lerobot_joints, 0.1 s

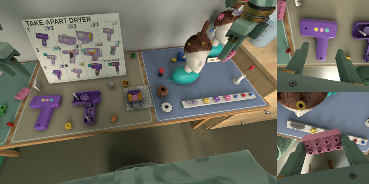R joints 111 68 -96 102 135 -119 46, 470 -392 244, -3 -3 -100, 47 -88 1, 63. L joints 102 61 -92 93 127 -110 53, 515 374 204, -1 0 -100, -24 -97 0, 50. Torso joints 284. Base. Head -9 57. Camera 157 -10 546, 53 -8 -84, -15 -99 0
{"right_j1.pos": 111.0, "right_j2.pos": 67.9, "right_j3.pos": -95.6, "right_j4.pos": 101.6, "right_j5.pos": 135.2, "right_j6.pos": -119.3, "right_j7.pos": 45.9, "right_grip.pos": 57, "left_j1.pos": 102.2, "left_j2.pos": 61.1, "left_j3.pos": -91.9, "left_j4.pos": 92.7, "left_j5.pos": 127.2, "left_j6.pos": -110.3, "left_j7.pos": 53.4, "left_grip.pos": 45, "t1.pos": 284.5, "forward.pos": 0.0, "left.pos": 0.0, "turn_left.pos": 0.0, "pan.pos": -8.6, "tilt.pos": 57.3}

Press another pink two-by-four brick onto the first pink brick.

{"right_j1.pos": 117.9, "right_j2.pos": 65.8, "right_j3.pos": -96.0, "right_j4.pos": 105.8, "right_j5.pos": 143.5, "right_j6.pos": -124.2, "right_j7.pos": 55.4, "right_grip.pos": 48, "left_j1.pos": 96.7, "left_j2.pos": 61.4, "left_j3.pos": -89.8, "left_j4.pos": 84.9, "left_j5.pos": 122.0, "left_j6.pos": -106.1, "left_j7.pos": 40.2, "left_grip.pos": 45, "t1.pos": 284.5, "forward.pos": 0.0, "left.pos": -0.1, "turn_left.pos": 0.0, "pan.pos": -8.6, "tilt.pos": 57.3}
